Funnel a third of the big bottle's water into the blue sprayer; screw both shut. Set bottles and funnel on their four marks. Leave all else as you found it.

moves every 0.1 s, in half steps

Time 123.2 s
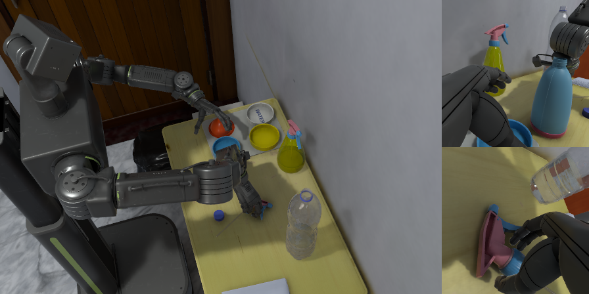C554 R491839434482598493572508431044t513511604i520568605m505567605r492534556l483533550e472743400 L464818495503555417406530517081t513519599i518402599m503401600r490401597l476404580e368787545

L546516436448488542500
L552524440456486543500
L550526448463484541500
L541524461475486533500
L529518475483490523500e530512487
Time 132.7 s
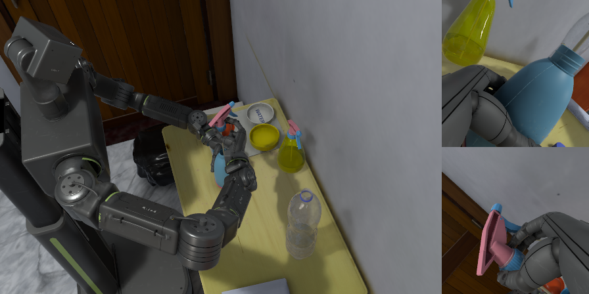C554 R475771464431504572573500569028t513518604i520558605m506559605r492536547l482535543e466732357 L475826464500526403400500500073t513506604i518418606m504422605r490420603l477421590e383799528

R498584500
R498590500
R498592500
R498588500
R498574500e503546530
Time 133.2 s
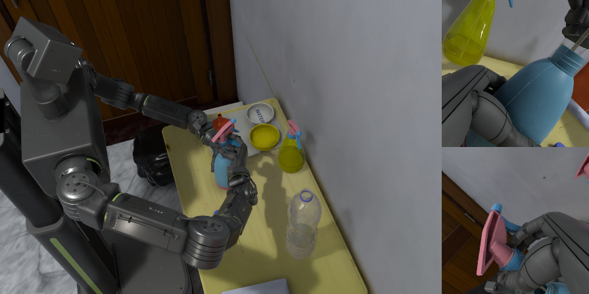C554 R475791464431504572572500569028t513518604i520558605m506559605r492536547l482535543e467744362 L475826464500526403400500500073t513506604i518418606m504422605r490420603l477421590e383799528

R498556500e501530522
R498536500
R498522500 Lt501474501r500502500l500501501
hold
Rt502521494i499491498
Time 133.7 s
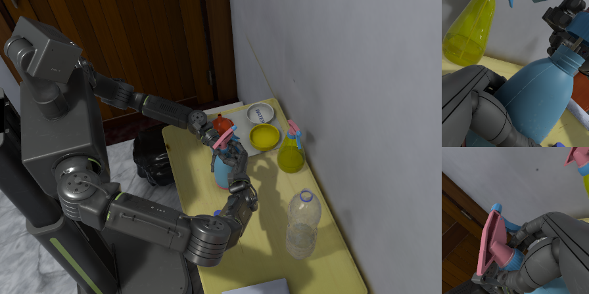C554 R475797465431504573573500569028t513518604i520558605m506559605r492536547l482535543e467749366 L475826464500526403400500500072t513505604i518418606m504422605r490420602l477421590e383799528

hold
hold
hold
hold
hold
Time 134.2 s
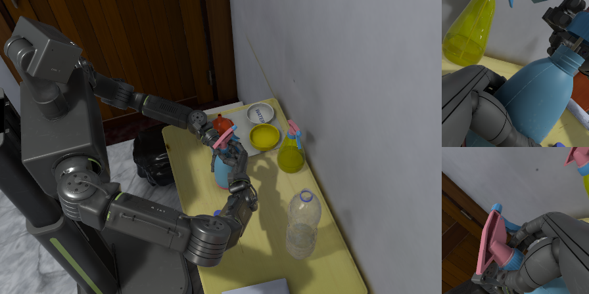C554 R475797465431504573573500569028t513518604i520558605m506559605r492536547l482535543e467749366 L475826464500526403400500500072t513505604i518418606m504422605r490420602l477422591e383799528

R496498500
hold
hold
hold
R500500500498500504500
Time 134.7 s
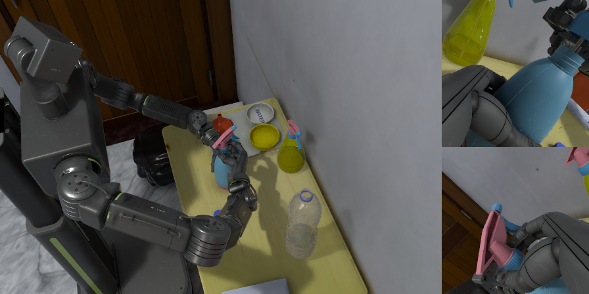C554 R475797465431504573573500569028t513518604i520558605m506559605r492536547l482535543e467749365 L475826464500526403400500500072t513505604i518418606m504422605r490420602l477422591e383799528

R500500500496500508500
R502502502492500514500
R502504502489500518500
R502508502489500518500e502500506
R502508502492500514500e500506504
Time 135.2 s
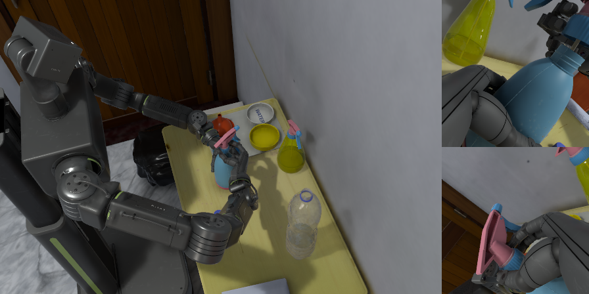C554 R476798465431501572572512568028t513518604i520558605m506559605r492536547l482535543e468748366 L475826464500526403400500500072t513505604i518418606m504422605r490420602l477422591e383799528

R500510502494500508500
R498512500
R496510498
R494506496
R494502496504500496500
